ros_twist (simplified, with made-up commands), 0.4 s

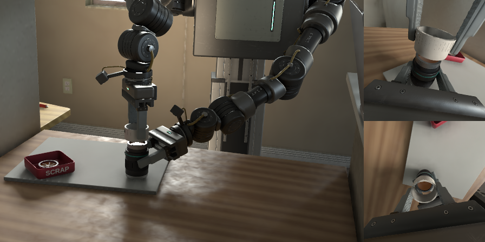R 652 -295 931, 0 0 -100, -91 -42 0, 58. L 652 -296 856, 57 -78 -28, -81 -59 0, 57. Camera 1858 -143 1351, -95 -3 -31, -5 100 4

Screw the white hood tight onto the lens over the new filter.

right_twist: {linear: {x: 0.001, y: 0.000, z: -0.006}, angular: {x: 0.00, y: 0.01, z: 0.25}}
right_gripper: {position: 0.052}
left_twist: {linear: {x: 0.000, y: 0.000, z: 0.000}, angular: {x: 0.00, y: 0.00, z: 0.00}}
left_gripper: {position: 0.048}
